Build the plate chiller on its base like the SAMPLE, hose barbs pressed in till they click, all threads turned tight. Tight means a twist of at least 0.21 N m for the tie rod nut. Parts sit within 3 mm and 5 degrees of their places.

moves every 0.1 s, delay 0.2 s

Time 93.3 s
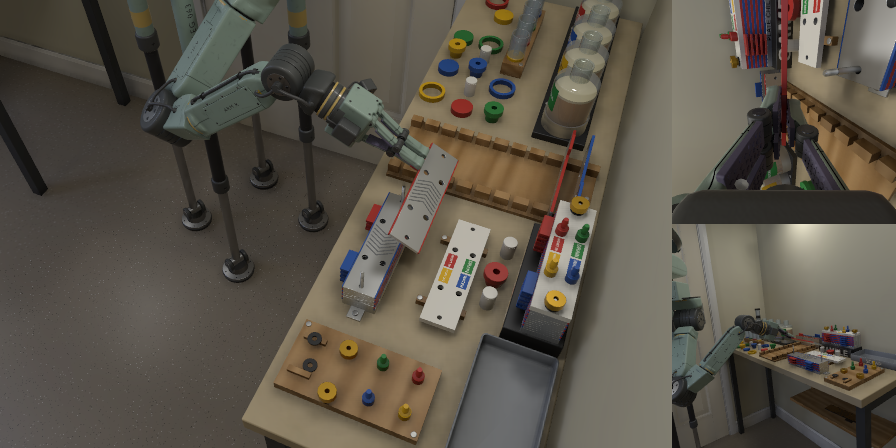C551 R527690438584540464463592516004e414718494

R474508482493501484500e523531547
R475508483493500484500e538532540
R481509487494500487500e536524528
R488509492496500492500
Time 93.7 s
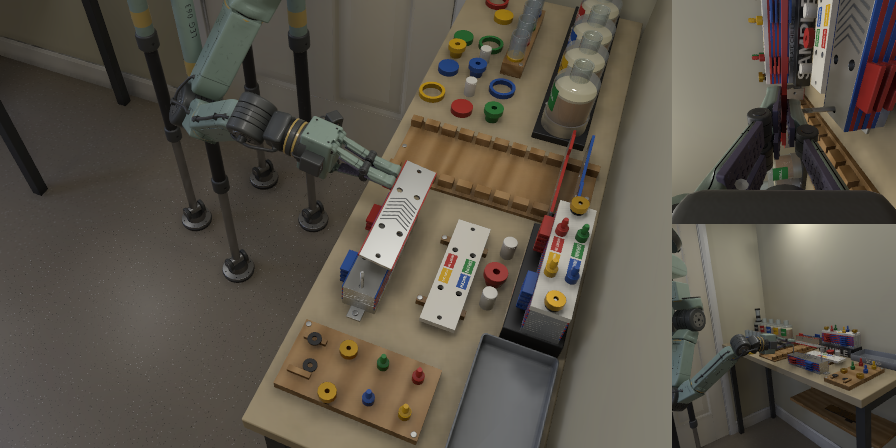C551 R516694430591513461488599505004e420733518

R494509496498500496500
R498510498
R500508500
R500503500500500500500
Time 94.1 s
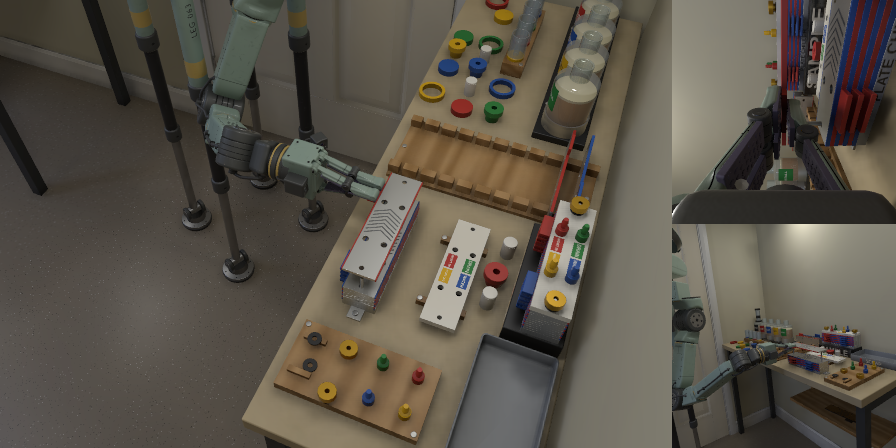C551 R511697427592500460500600500004e432741527

hold
R500500500
hold
R500502500
R500507500500499501500e507503502
R500509500501499505500e503502498
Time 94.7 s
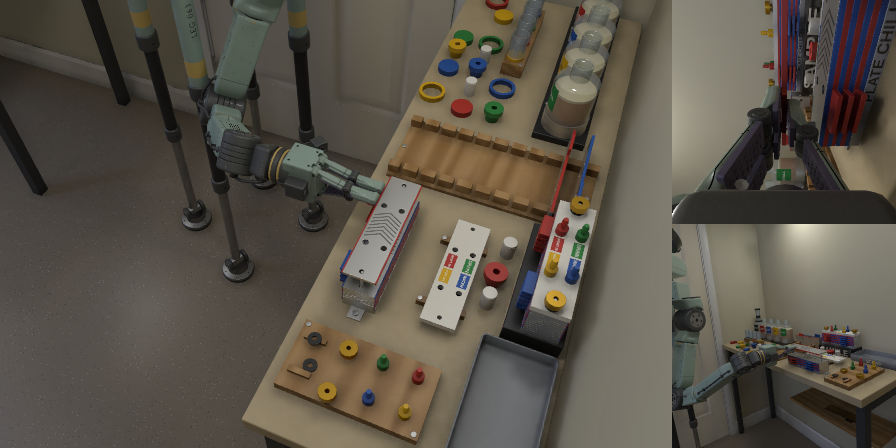C551 R511699427592500460500600500004e433741528

R500508500503500509500
R501507500504500510500
R500506500503500507500
R500505500502500504500
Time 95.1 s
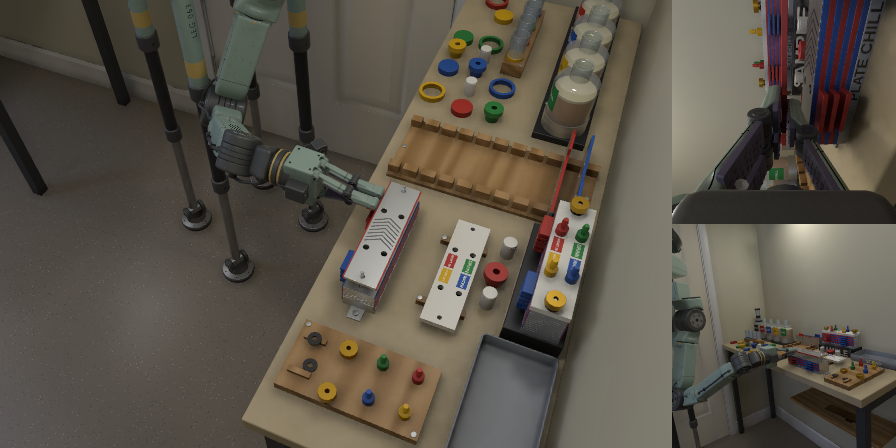C551 R511702427592507461493600503004e432741527

R500504500501500503500
R500502500500500502510
R500501500500500500507
R500500500500500500500
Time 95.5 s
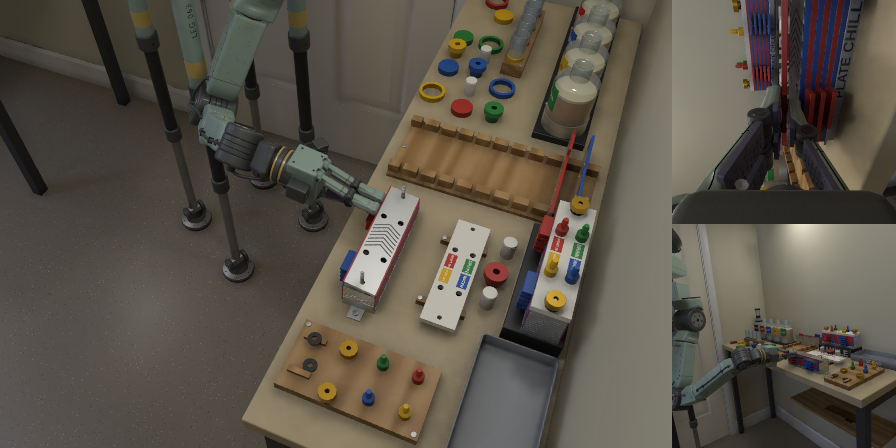C551 R511705427591517462485599506004e428739525

hold
R496499502e504502503
R487497506e511506509
R486493507501500503507e504502503
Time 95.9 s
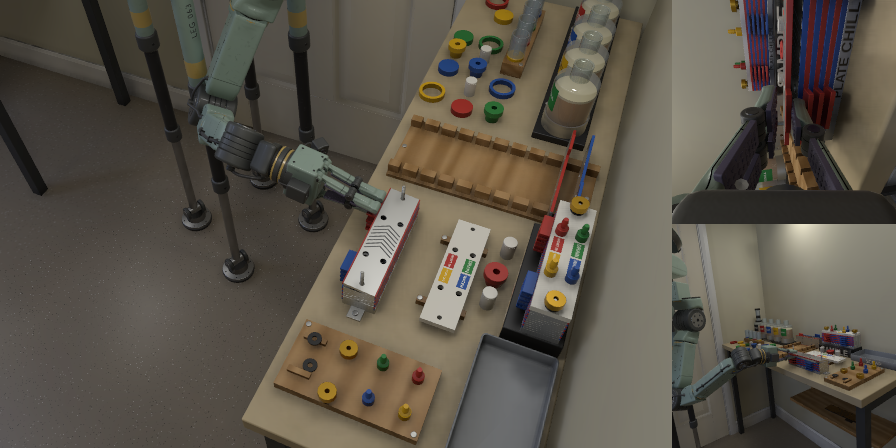C551 R511705427591517461484599506013e428739524

R493489507504500508500e488493487
R504485507506500513500e474482470
R514479506506500515500
R523477505506500516500
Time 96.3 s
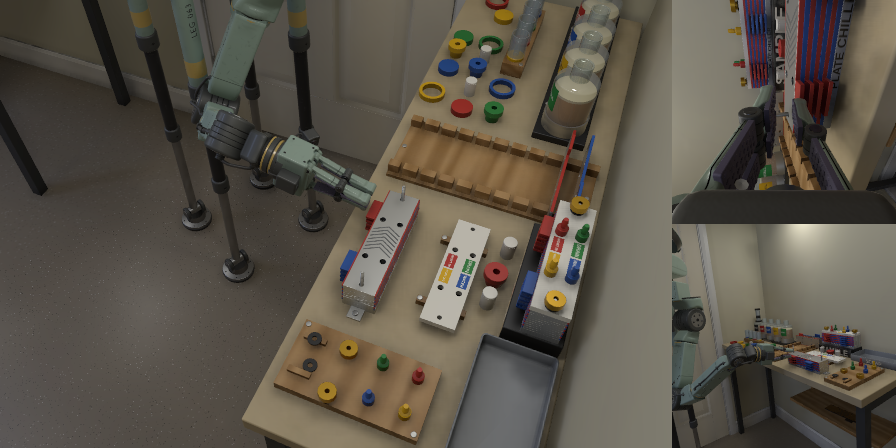C551 R506702430590523462479597509019e428739524

R530478503507500516500
R536482502507500515500
R542487500507500515500
R546494499506500515500e521446432
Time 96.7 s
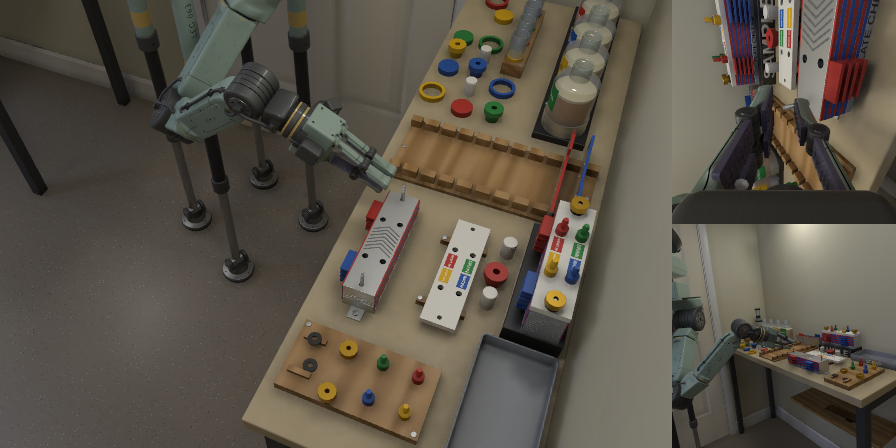C551 R515693432581548466456588519020e415721499

R549499498506500516500e533447437
R550502498506500516500e544451445
R551504498506500515500e553456454
R549506498507501515500e558460463
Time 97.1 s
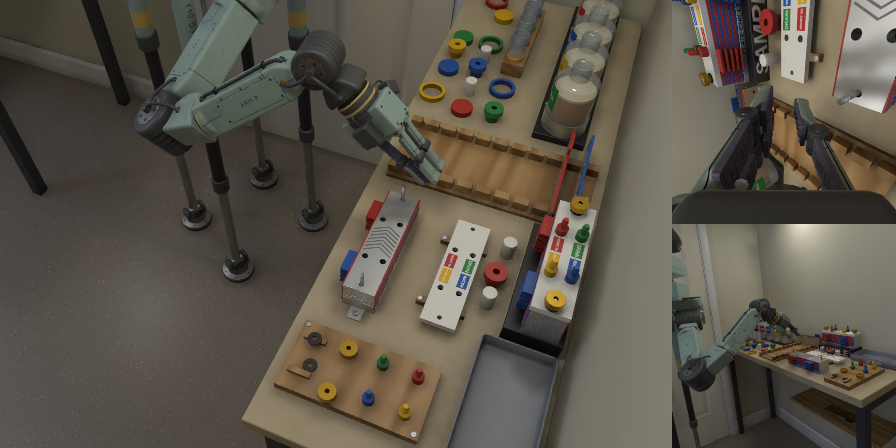C551 R535689431566569472436572527020e423698468

R550506499507500516500e563461470
R548506499507500516500e564465479
R548506500507500516500e569465486
R547506500506500516500
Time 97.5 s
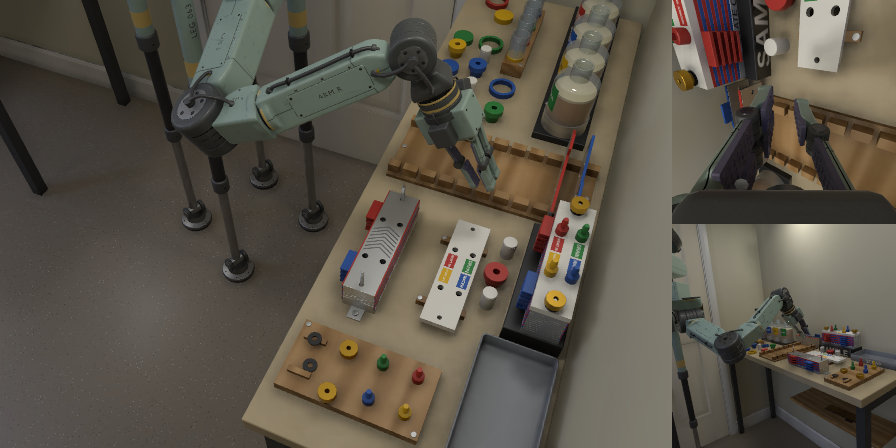C551 R557691430547586480421551534020e448678451

R547504501506500516500
R546503501506500516500
R544504501506500516500
R540506502506500514500
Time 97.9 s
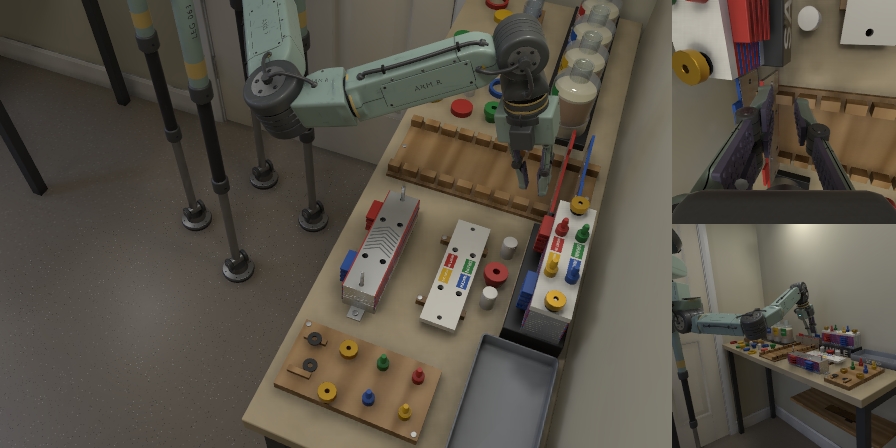C551 R579692430524596490411526538020e480664447

R530511502504500511500
R519516500502500507500
R508520499501500503500
R500518498
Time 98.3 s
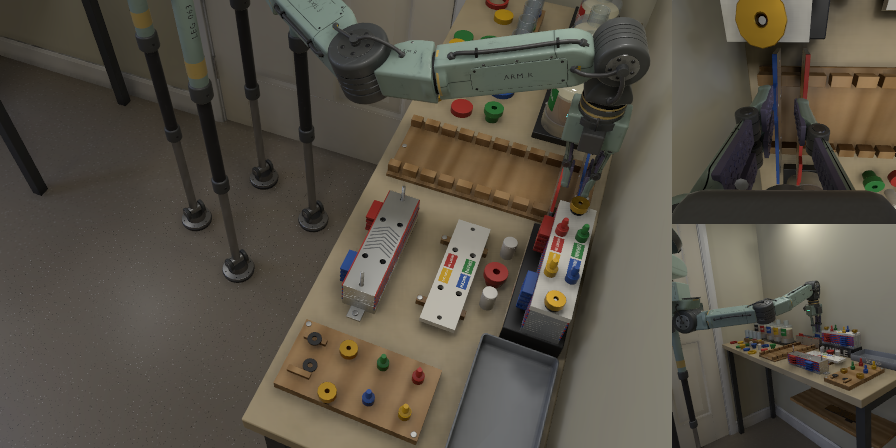C551 R596694431503600499408503539020e510655457

hold
R499503499
hold
hold
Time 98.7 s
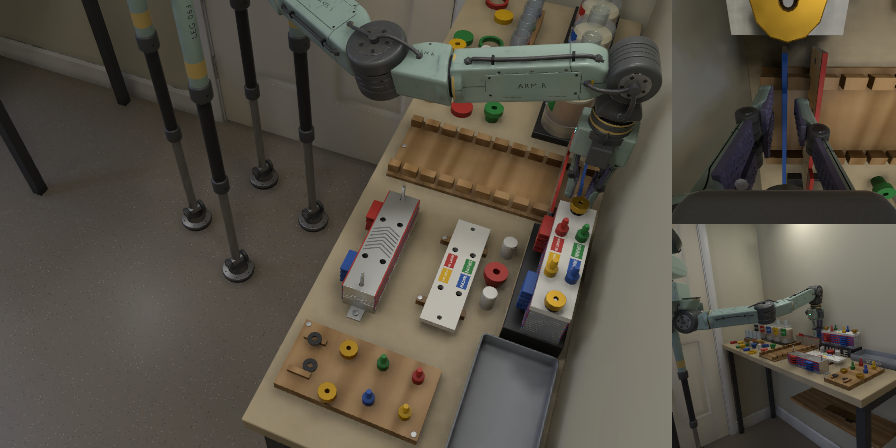C551 R598700430500600500408500539020e514657460

hold
R500500500500500500480
hold
hold
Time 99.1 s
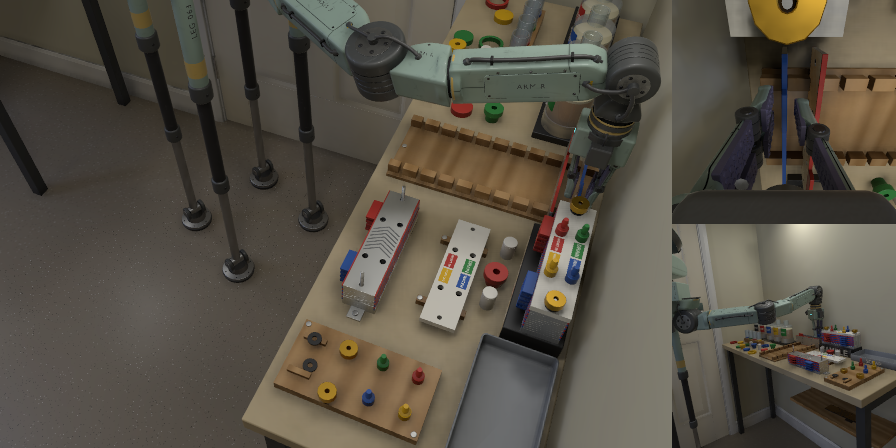C551 R598700430501600500408501539020e514657459

hold
hold
hold
hold
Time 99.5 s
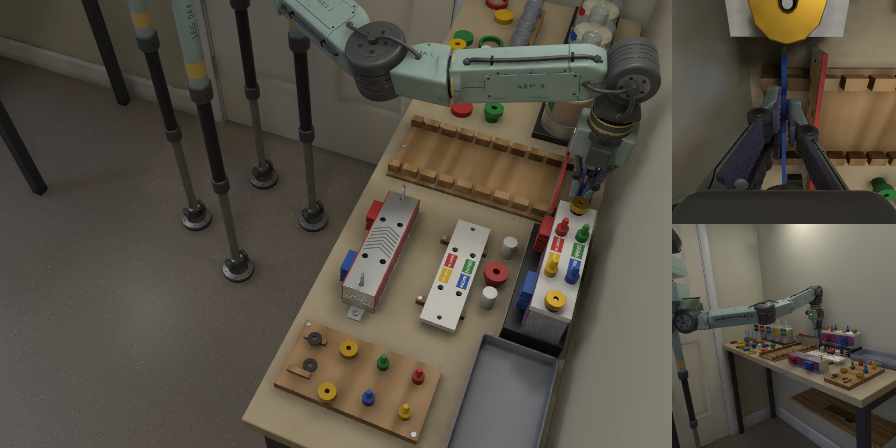C551 R598700430501600500408501539005e514657459

hold
R500498500
R500489500e500491501
R499478501499500499500e499486499
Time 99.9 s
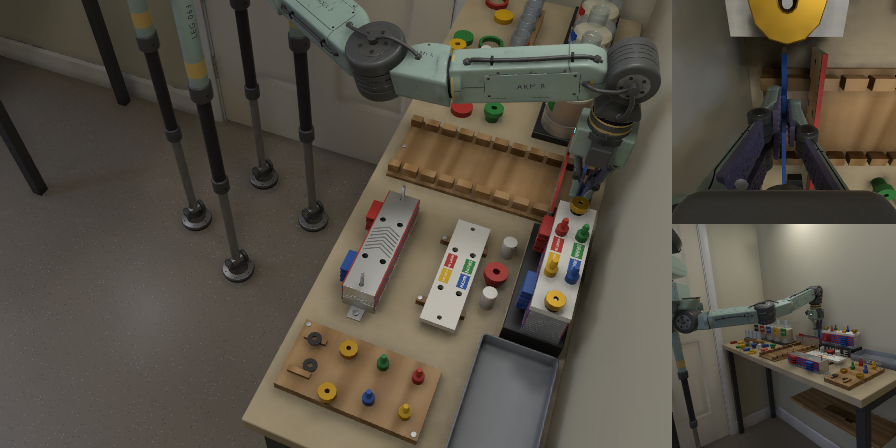C551 R598700430501600500408501539004e514657459

R496471501498500494500e484489490
R492469503496500489500
R483472505494500485500
R474475508494500484500
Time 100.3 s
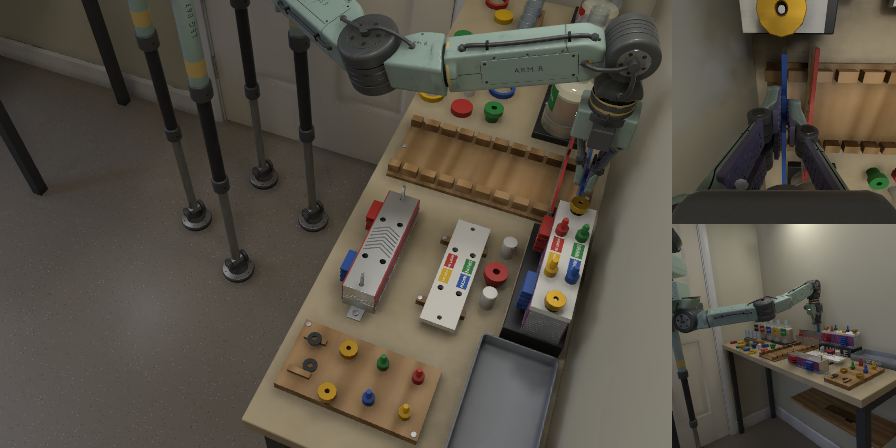C551 R597690431507600497408507539004e511653458

R465478509494500483500
R461483508494499483500e434518485
R458491503495499483500e432524492
R456497498495500483500e434533499
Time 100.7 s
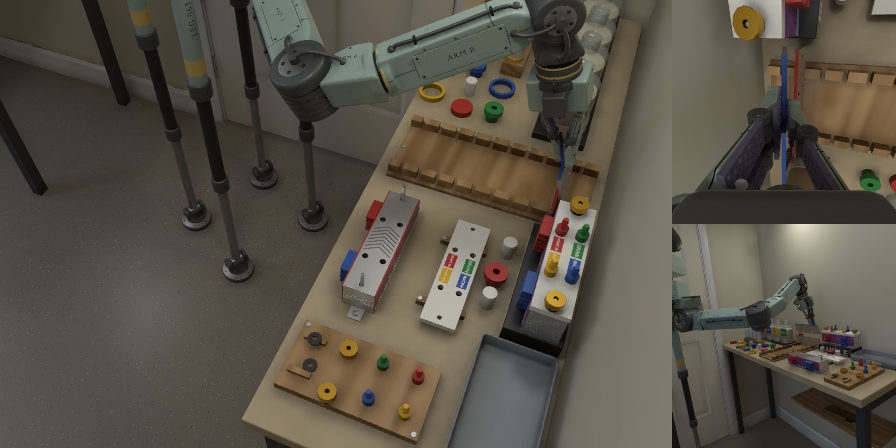C551 R584680434531594486414535537004e486658448

R454502491494500483500e431540507
R454510484494500483500e433546515
R456512478494499483500e438549524
R457513476493499484500e444552532
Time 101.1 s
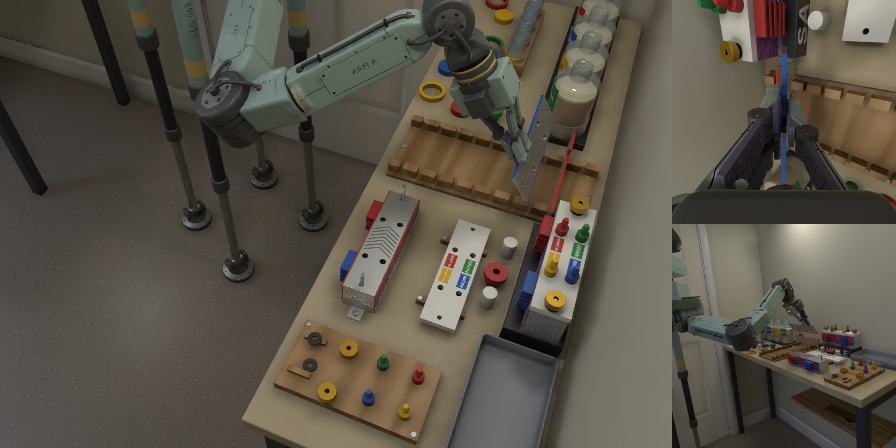C551 R565679433555580477426560532004e456672448

R457512475493500483500e451554540
R457513475493500483500e460555547
R456512474493500483500e469553551
R456512475493500483500e478550553
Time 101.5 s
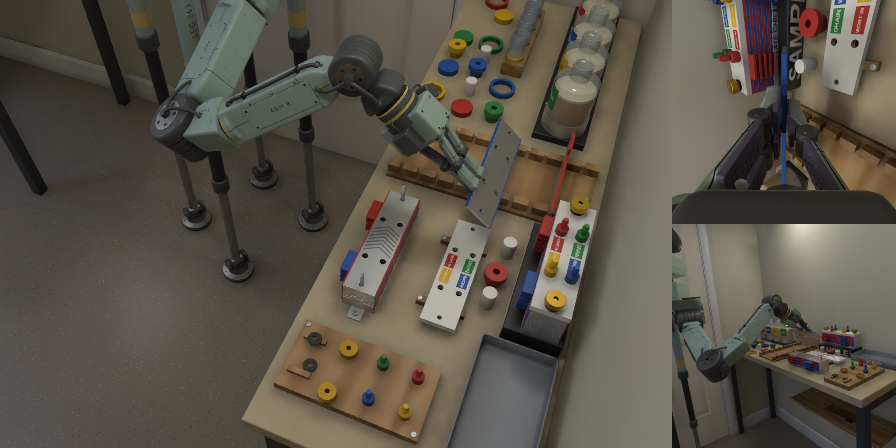C551 R545685422574561470444580524004e431695462

R456511477494501483500e488544552
R455510478493501483500e496540550
R454510479493500483500e503535545
R454510480493500483500
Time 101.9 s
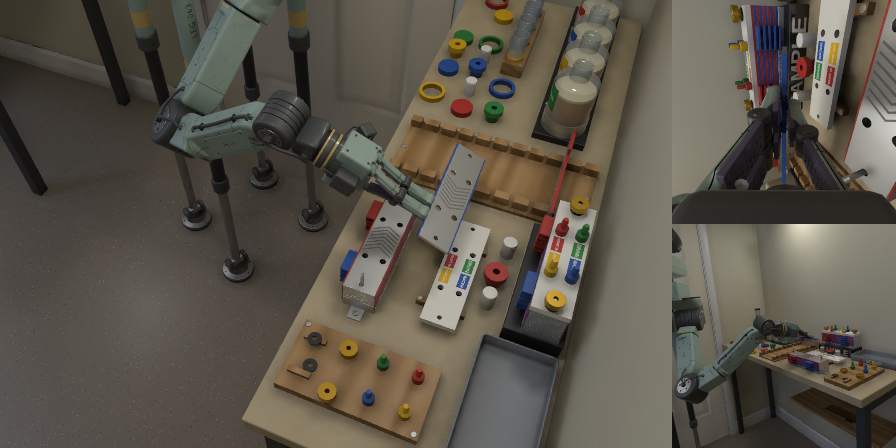C551 R526690412586536464467593514004e421717485

R458509483493500485500
R461508485494500486500
R472508489496500489500
R484509494497500494500
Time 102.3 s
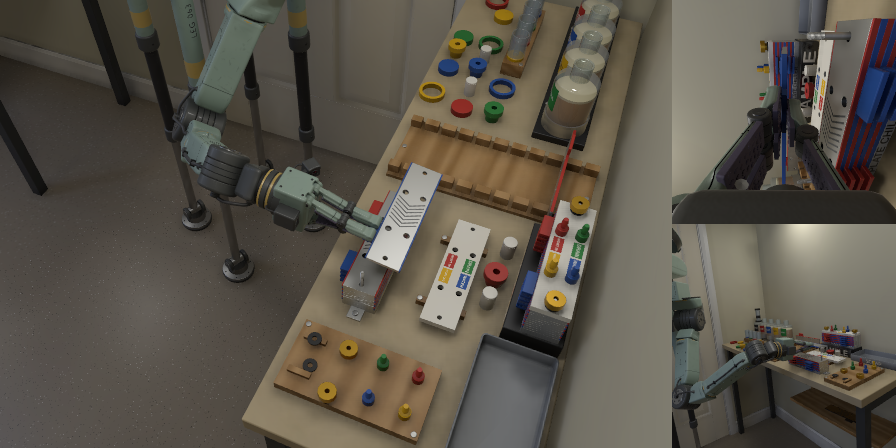C551 R506694404592509461491600504004e425730502

R494509498
R499509500500500499500
R500506500
hold
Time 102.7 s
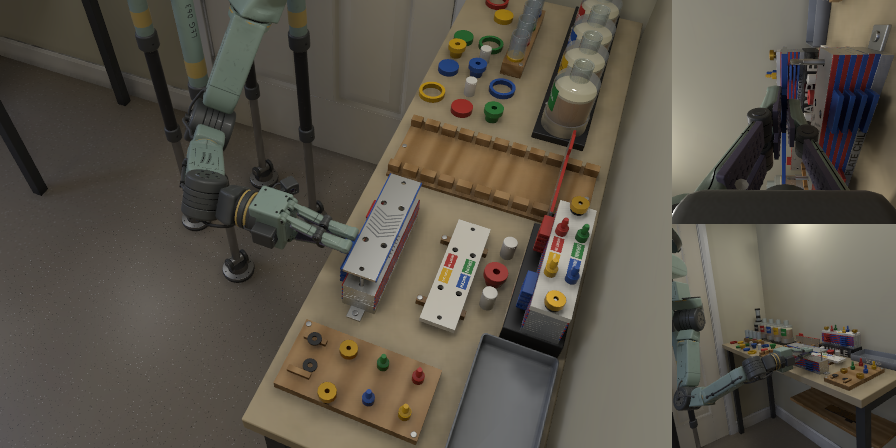C551 R499698402592500461500600500004e429735507

R500500500
hold
hold
R500504500500500501500e497499501
R500508500501500503500
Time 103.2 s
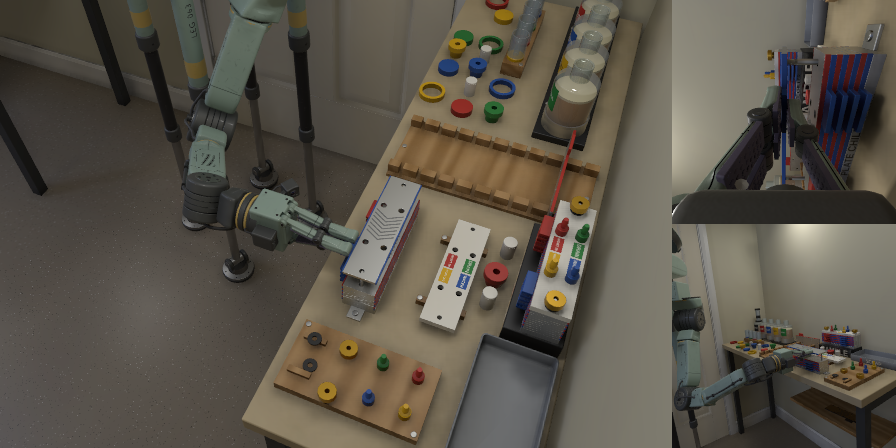C551 R499699402592500461500600500004e430735507

R500507500503500506500
R501505500504500509500
R501505500504500509500
R501507500503500507500
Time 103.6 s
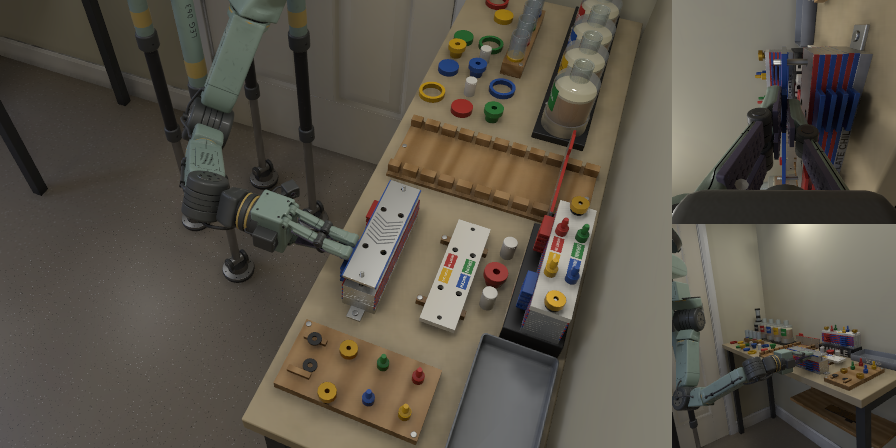C551 R499701402592507461494600503004e428734507

R501509500502499505500
R501509500502499505510
R501508500502500505507
hold
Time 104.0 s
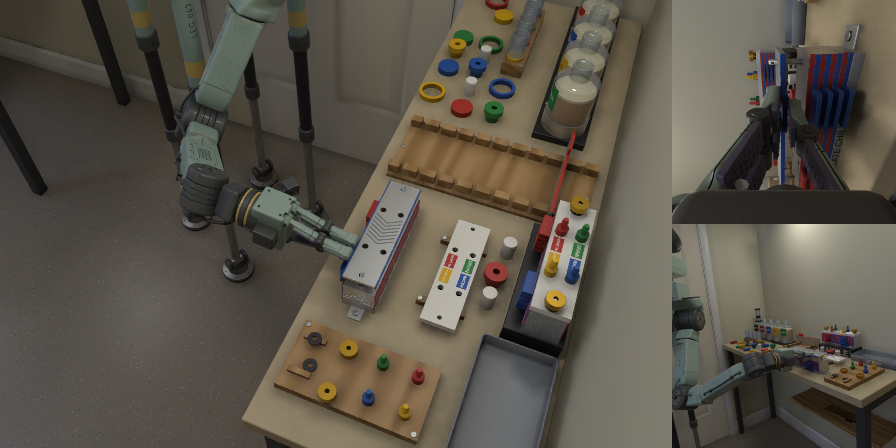C551 R499702402591513461488599505006e425732506

hold
R499499501
R492498503
R486495508501499501507
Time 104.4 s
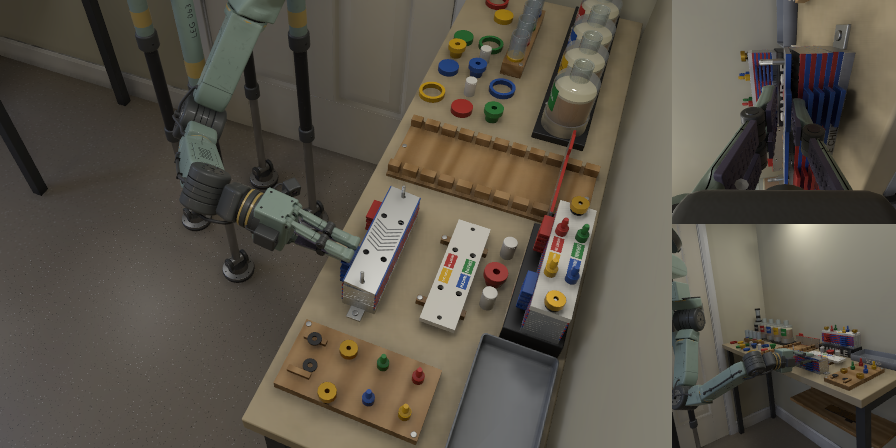C551 R500703402591517461485599506013e424731505

R492490517502500505500e487494505
R505486525504500510500
R518484532506500514500
R526482536506500515500
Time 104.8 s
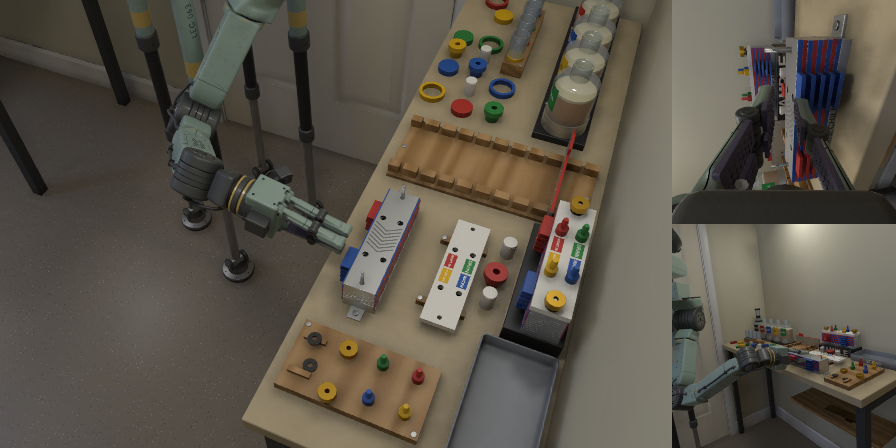C551 R496700407590522462479597509020e422731507

R531483535506499515500e481471474
R535484533507499516500
R540487530507500516500
R543491526506500515500
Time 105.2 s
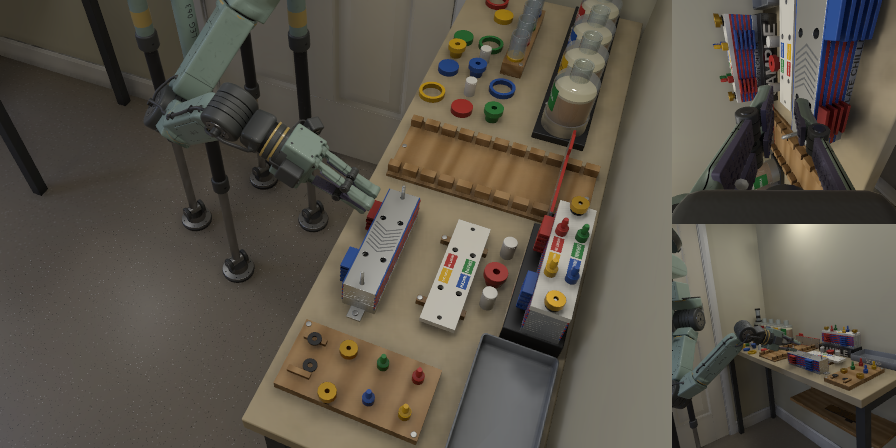C551 R509693422582546466457589518020e413722501

R546495522506500514500e516456444
R548497518506500514500e527454443
R549500515506500513500e537458448
R550502513506500513500e547461453
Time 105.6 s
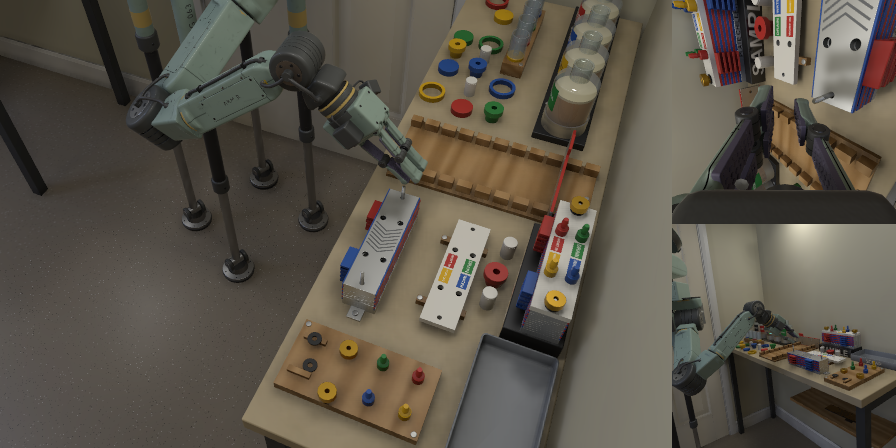C551 R528689433568567471438574526020e415703478

R550504513506500513500e554463459
R549504514506500513500e558466467
R549504515505500513500e563465473
R549504515505500514500
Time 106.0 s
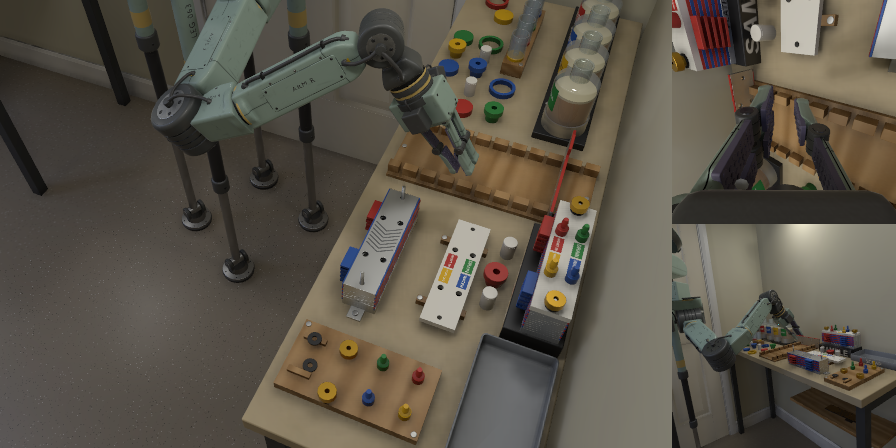C551 R550690438553582478425557532020e434685456

R549504517506500514500
R548503518506500514500
R547503520506500514500e570475503
R546503521506500515500e569474509
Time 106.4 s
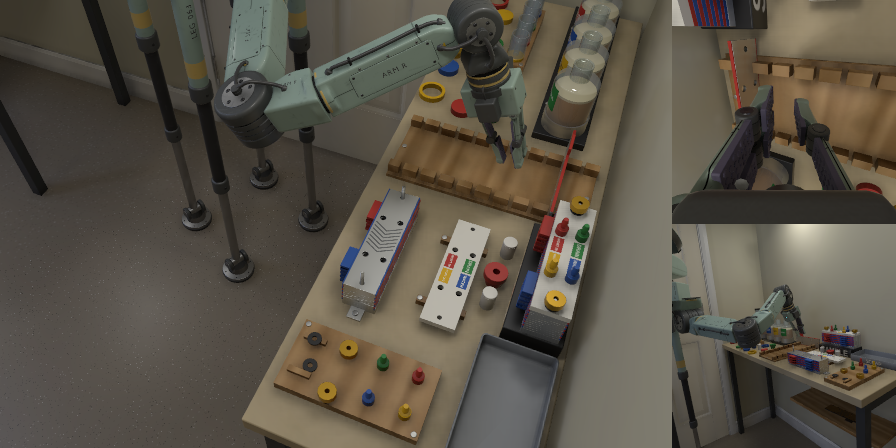C551 R572692445534593486415537537020e464671447

R546502522506500515500e572477517
R544503522505500514500e568482523
R535505519504500511500
R523512514503500508500
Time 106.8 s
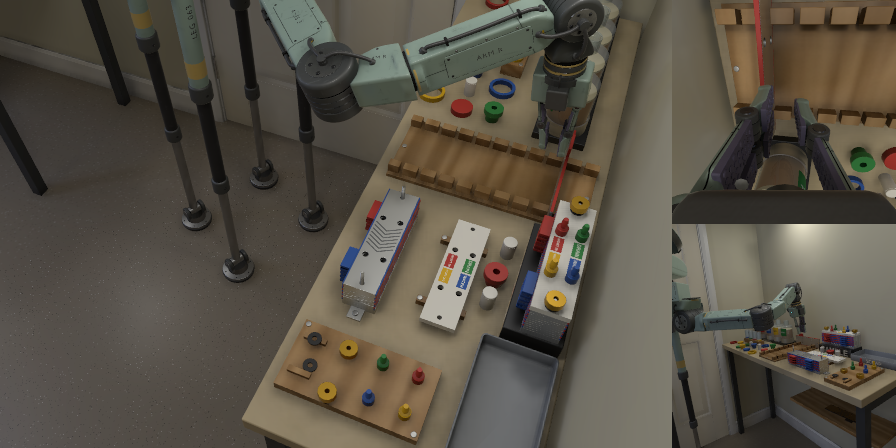C551 R592693454511599496409512539020e495660451

R512516507502500504500
R504518502
R500512499
Re496488498
